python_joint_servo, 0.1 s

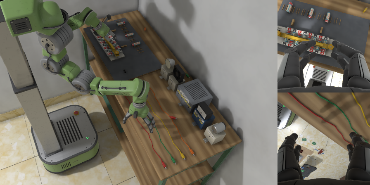R joints 52 -15 66 66 117 146 118, 331 -540 92, 0 -11 -99, 63 -77 9, 126, tips 18 -74 147, 18 74 147, -18 74 147, -18 -74 147. L joints -41 -42 79 89 105 129 -93, 432 42 172, 54 14 -83, 24 -97 0, 40, tips 18 28 147, 18 -28 146, -18 -28 147, -18 28 147. Torso joints 736. Base. Camera -49 -1109 1206, 33 52 -78, 88 -47 6
right.servo_j([0.899, -0.255, 1.160, 1.144, 2.042, 2.555, 2.068])
right.gripper.move(0.126)
right.move_thumb(0.018, -0.074, 0.147)
right.move_index(0.018, 0.074, 0.147)
right.move_middle(-0.018, 0.074, 0.147)
right.move_ring(-0.018, -0.074, 0.147)
left.servo_j([-0.722, -0.733, 1.371, 1.550, 1.840, 2.253, -1.622])
left.gripper.move(0.040)
left.move_thumb(0.018, 0.028, 0.147)
left.move_index(0.018, -0.028, 0.146)
left.move_middle(-0.018, -0.028, 0.147)
left.move_ring(-0.018, 0.028, 0.147)
torso.move(0.736)
base.move(0.000, 0.000, 0.000)

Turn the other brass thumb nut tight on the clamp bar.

right.servo_j([0.899, -0.255, 1.159, 1.145, 2.043, 2.554, 2.069])
left.servo_j([-0.740, -0.729, 1.376, 1.537, 1.801, 2.265, -1.597])
